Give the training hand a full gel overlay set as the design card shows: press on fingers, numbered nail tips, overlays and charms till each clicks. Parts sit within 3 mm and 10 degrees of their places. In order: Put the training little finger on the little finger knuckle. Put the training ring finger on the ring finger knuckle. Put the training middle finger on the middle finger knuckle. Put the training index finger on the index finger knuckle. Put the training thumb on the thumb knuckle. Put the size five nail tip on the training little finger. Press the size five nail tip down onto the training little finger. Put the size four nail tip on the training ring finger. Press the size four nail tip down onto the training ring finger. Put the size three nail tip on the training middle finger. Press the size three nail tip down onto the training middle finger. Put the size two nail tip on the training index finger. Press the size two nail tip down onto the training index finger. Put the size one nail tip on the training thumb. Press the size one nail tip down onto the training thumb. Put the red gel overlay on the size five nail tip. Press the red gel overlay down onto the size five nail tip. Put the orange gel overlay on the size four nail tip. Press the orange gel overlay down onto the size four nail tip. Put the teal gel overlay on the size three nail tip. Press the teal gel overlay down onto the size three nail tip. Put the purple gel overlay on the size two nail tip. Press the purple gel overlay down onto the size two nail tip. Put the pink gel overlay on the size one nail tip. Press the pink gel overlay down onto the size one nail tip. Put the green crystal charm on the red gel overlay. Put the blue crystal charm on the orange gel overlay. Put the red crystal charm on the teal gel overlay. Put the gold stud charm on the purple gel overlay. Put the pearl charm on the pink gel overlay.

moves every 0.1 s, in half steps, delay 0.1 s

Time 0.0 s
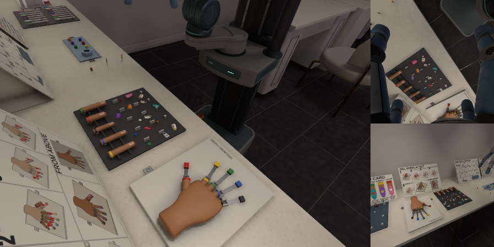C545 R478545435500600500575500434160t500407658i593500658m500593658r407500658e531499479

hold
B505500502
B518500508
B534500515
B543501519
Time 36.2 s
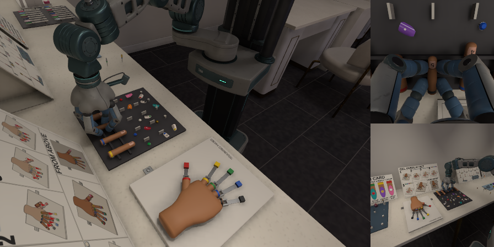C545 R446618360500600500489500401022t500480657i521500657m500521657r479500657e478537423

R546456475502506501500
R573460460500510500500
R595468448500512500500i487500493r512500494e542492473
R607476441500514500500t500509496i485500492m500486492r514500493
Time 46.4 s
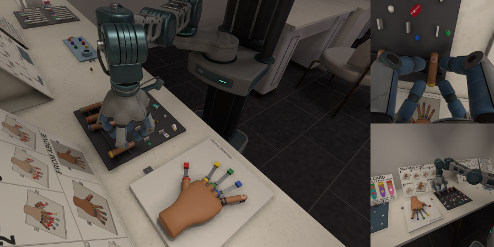C545 R469608343490599504499504400037t500472657i528500657m500528657r471500657e485560407

R469500525494502491500
R449498543489504488500
R439498551487504484500
R426500561483506479500
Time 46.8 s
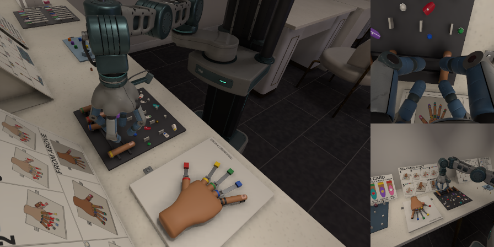C545 R462608349496600499497499400037t500472657i528500657m500528657r471500657e481556413

R416500569479508477500
R416500569478508478500
R425500563482506481500e444476566
R438500550485504483500
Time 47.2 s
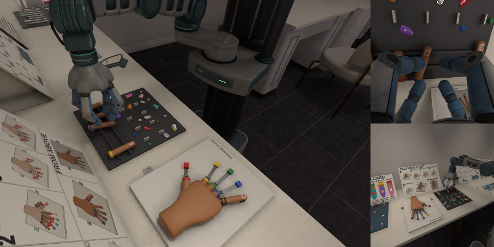C545 R446608363510598485491486401037t500472657i528500657m500528657r471500657e470548430

R449500540487504487500
R463500530491504489500
R473500523493502493500
R485502512
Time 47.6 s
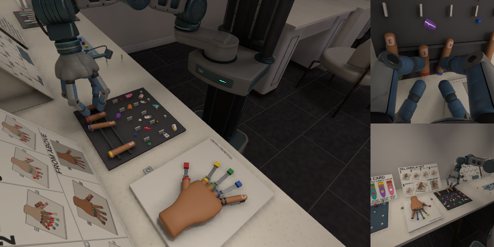C545 R437608370518595476486479403037t500472657i528500657m500528657r471500657e462545439

hold
hold
hold
R512500493505508503500
R525500488509518508500
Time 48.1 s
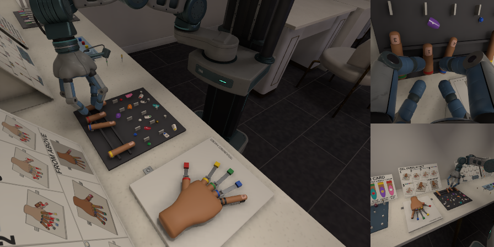C545 R435608371519595475486478403037t500472657i528500657m500528657r471500657e460544440

R539498481511524512500
R546498478513528513500
R544500477516528513500
R541500479514526512500
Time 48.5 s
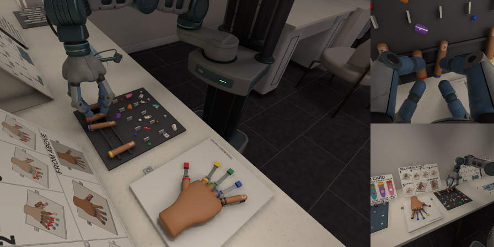C545 R442608368509598481473484405037t500472657i528500657m500528657r471500657e469548439

R530502484511520509500
R521502490508514506500
R512500493
hold
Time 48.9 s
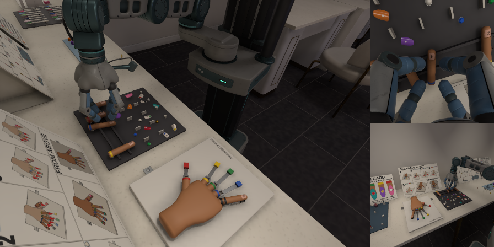C545 R448608365500599488459489409037t500472657i528500657m500528657r471500657e476553435

hold
hold
hold
R499516502497500501500
R501534503496500499500
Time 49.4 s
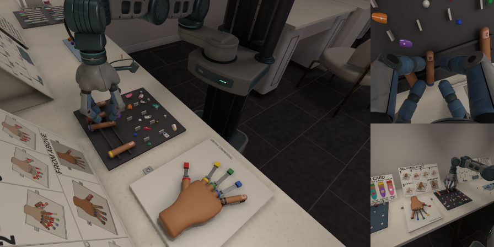C545 R449608364500599489459490410037t500472657i528500657m500528657r471500657e476554434

R501542503494500498500
R500540500494500498500
R500530500495500497500
R500520500497500498500e507502512
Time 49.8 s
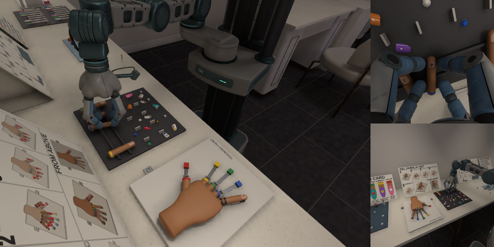C545 R449616365501599485459487410037t500472657i528500657m500528657r471500657e477561436

hold
R502502501
hold
hold
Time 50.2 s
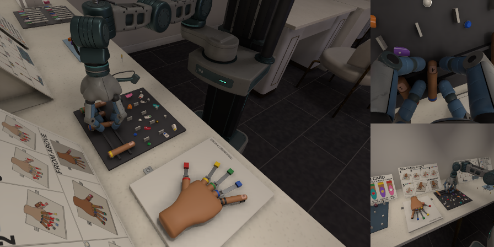C545 R449618365502599484458486410037t500472657i528500657m500528657r471500657e478561438

hold
hold
hold
Rt500511500i489500500m500489500r512500500
Rt500503499i496500499m500496499r504500499
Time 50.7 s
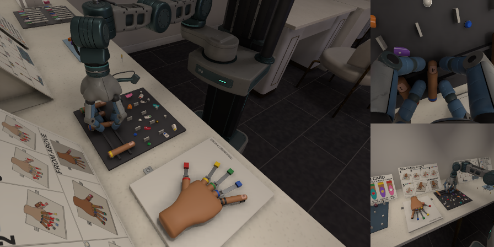C545 R449618365502599484458486410037t500472658i528500657m500528657r472500657e478561438

Rt500504500i497500500m500497500r504500500
Rt500501499i499500499m500498499r502500499
Rt500506499i494500498m500493498r507500498
Rt500508497i489500496m500489496r512500496
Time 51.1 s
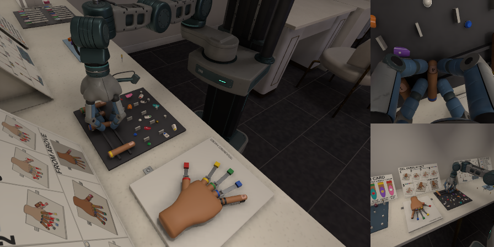C545 R449618365502599484458486410027t500478657i523500657m500524657r477500657e478561438

hold
Rm500490496r510500496
Rt500505498
R500498500
R501486498
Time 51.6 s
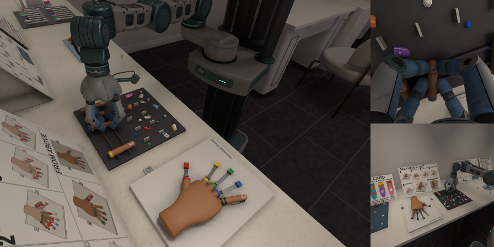C545 R449618365502599484458486410023t500480657i521500657m500522657r479500657e478561438

R504468498
R519456489
R546454478500498500500e524452489
R575458463500496500500
